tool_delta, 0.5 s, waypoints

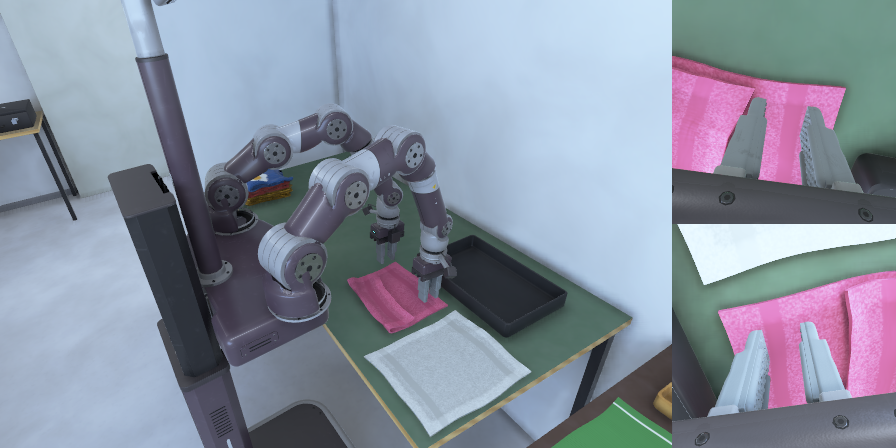R 198 794 902, -6 100 -5, -88 -7 -48, 28. L 98 790 1084, -6 100 -1, 87 6 49, 30. Base. Camera 1629, -4 52 85, 100 7 0

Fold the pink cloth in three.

R504481504503499501503 L503517504497499501500 B500500500
